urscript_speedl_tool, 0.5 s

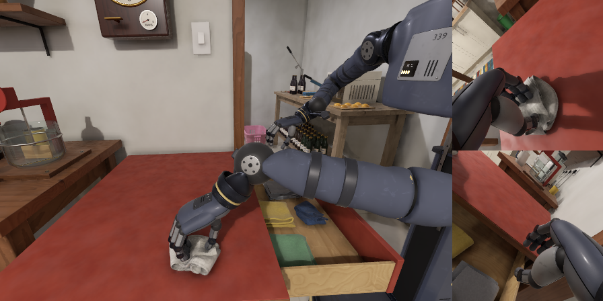R 203 278 804, -34 94 -5, -93 -34 -15, 39, tips 15 20 124, 21 74 125, 4 74 125, -13 75 122, -27 77 109. L -68 335 338, -5 100 0, 100 5 3, 28, tips 15 -26 124, 21 -69 125, 4 -69 125, -13 -67 122, -27 -69 109. Base. Camera 1161, -1 35 94, 100 3 0

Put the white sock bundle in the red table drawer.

speedl(in_tool([0.000, 0.000, 0.000, 0.00, 0.00, 0.00]), a=5) # right
rq_move(149) # right
set_thumb([0.000, 0.000, 0.000]) # right
set_index([0.000, 0.000, 0.000]) # right
set_middle([0.000, 0.000, 0.000]) # right
set_ring([0.000, 0.000, 0.000]) # right
set_little([0.000, 0.000, 0.000]) # right
speedl(in_tool([0.042, 0.077, 0.000, -0.01, 0.00, 0.00]), a=5) # left
rq_move(213) # left
set_thumb([0.001, -0.006, 0.000]) # left
set_index([0.000, 0.008, -0.002]) # left
set_middle([0.000, 0.005, 0.000]) # left
set_ring([0.000, 0.006, 0.000]) # left
set_little([0.000, 0.005, 0.000]) # left
set_base([0.000, 0.000, 0.000])
